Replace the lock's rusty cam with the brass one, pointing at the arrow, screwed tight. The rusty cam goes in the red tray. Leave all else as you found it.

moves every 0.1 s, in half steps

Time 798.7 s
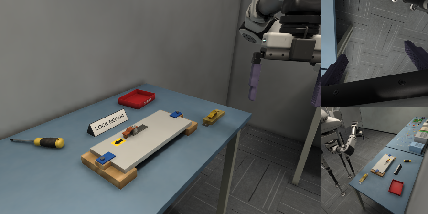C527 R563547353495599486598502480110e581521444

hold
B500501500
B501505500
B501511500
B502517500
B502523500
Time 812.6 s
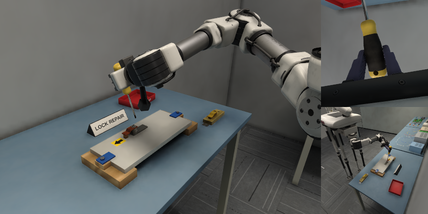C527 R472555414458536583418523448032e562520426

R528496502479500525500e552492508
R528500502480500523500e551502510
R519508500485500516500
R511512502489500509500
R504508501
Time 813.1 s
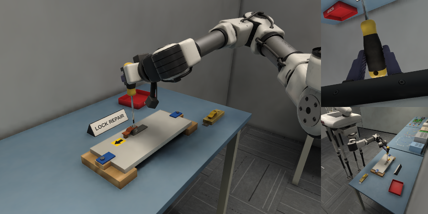C527 R478555415452541577415501447032e573522429

hold
hold
R500500500
hold
Re497520505
Re494538508
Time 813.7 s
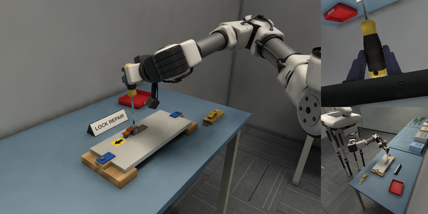C527 R478556415452541577415500447032e573524430

Re493548510
Re493544507
R499502502
R499504502501500503500
R500508500
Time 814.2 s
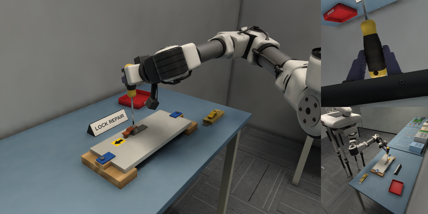C527 R478556415451541577415500447032e572532431

R500510500
R500508500
R500506500
R498506499500494500500
R498508499498486499500
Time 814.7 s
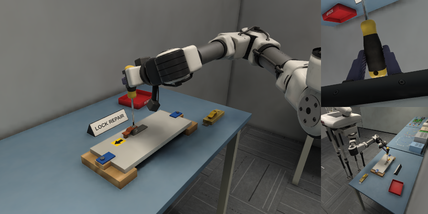C527 R478557415449540576417500445032e573533431

R497508501498474499500
R498508499498466499500
R498506496498462499500
R498506496498460499500
R498508496498458499500
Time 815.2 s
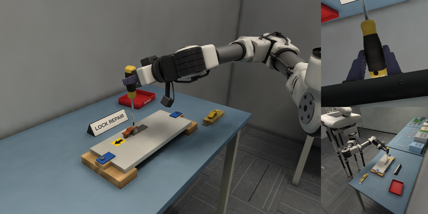C527 R478557415429540558437500422032e591537433

R498508496498456499500e591520488
R496508495498456496500
R496510495498458496500
R499510494498458496500
R499510494497458498500e559482479
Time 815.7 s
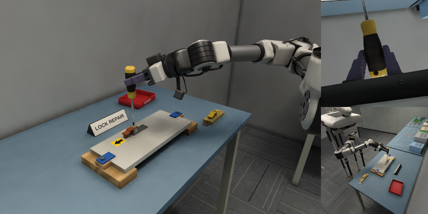C527 R477557414412540528470501405032e611541429

R499510494497458498500
R499510494498460496500
R499512494496460495500
R499510497496464495500e511410476
R501510498498476496500e501442484
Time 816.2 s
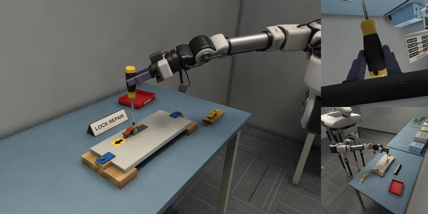C527 R477557413408539497504501400032e620526423

R499508497498486496500e496470492
Re494488498
R498508499
hold
hold
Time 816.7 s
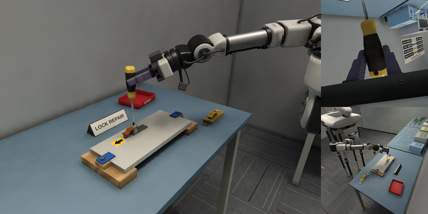C527 R477557413409540493508501400032e620522422

R502498501499498497500
R504488505503498495500
R510482518515496491500
R516486530527492489500
R519494537530488487500
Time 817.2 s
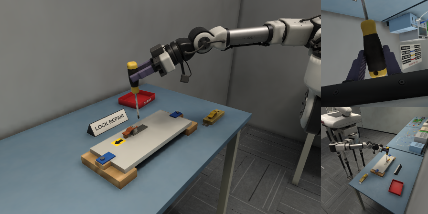C527 R480555417412547494513512402032e621523422

R519500541532488485500
R520502542532488485500
R522502543533486486500
R522504543533486483500
R522504543533484483500
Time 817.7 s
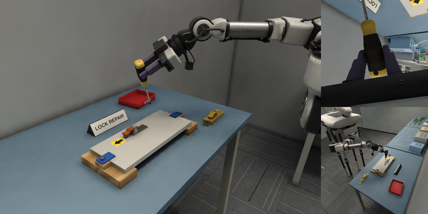C527 R485555428420560499528537411032e622525422

R521502540533484483500
R521502540531482482500
R522502543529482481500
R522504543528482483500
R520502542528482483500
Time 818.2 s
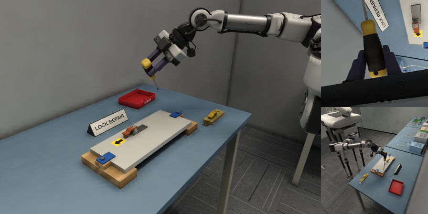C527 R491556439430571505549552430032e621523422

R521502540529480481500
R523504541528480480500
R522506543528480480500
R522510543525480480500
R522514543525478480500
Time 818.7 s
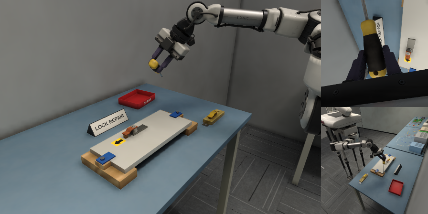C527 R497558450442581511569556454032e618520423

R523520541525478480500
R523524541524478478500
R523528541523478477500
R522530543522476478500
R525536543522476478500
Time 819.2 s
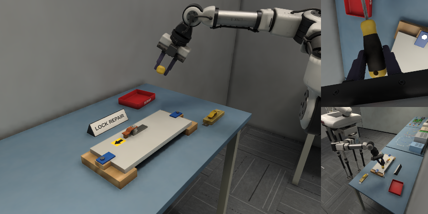C527 R502564460454587517585548479032e615520424

R525538543522476478500
R523544541520476477500
R522548543518476476500
R522554543518474476500
R523556541517474475500
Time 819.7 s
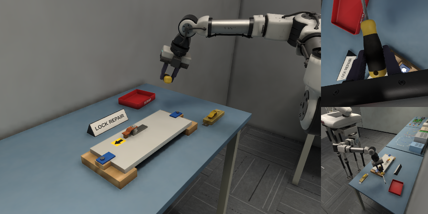C527 R509578472470592524595528510032e611522426

R525562543517474475500
R525566543517476475500
R523578541514476476500
R521586538513478477500
R515592529509482482500
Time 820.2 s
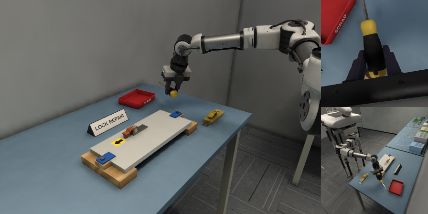C527 R515598482484594531594505533032e606527428

R511590519506488487500
R505572511
R504552505501498498500
R502532501
R500520500
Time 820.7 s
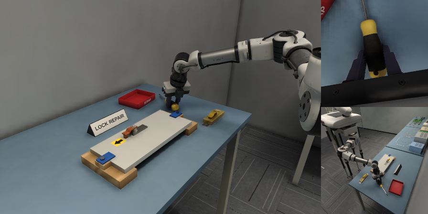C527 R516613485487594532593501537032e603535430

hold
hold
R500504500500500500514
hold
hold
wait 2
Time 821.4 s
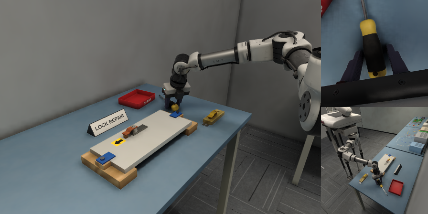C527 R516614485487594532593500537046e603535431

hold
hold
hold
R498486499
R499470497
R499444494
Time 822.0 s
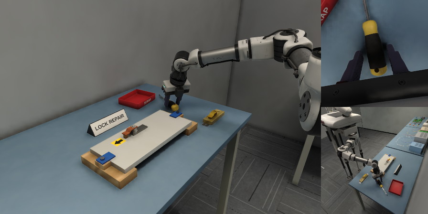C527 R516610484487594532593500537046e603534430

R495426489497502501500
R482420466491510506500
R471430442488516511500
R460448423488522514500
R453464414488524514468
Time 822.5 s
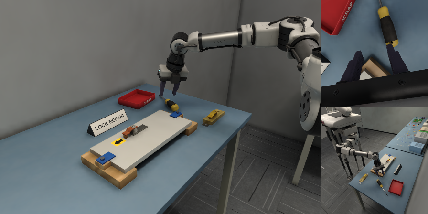C527 R509593471483595527596511524046e604525428

R448476408490526515500
R448484408491528513500
R451492408492528512500
R451498408493528510500
R451502408493528507500
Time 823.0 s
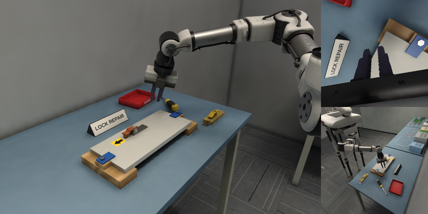C527 R495589447479594525598522499014e598520428

R449502407491530503500
R452500406487530498500e433504506
R455500408482528495500e431524510
R460504416478526490500e428526508
R466506425476524486500e430516501
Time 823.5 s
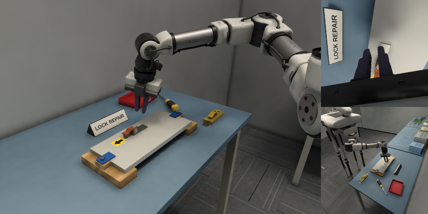C527 R484590424489598515595515471014e580522430

R472506436476520486500e437510497
R479508448477514485500
R485508464482510488500
R491508477488510492500
R497506491495534497500
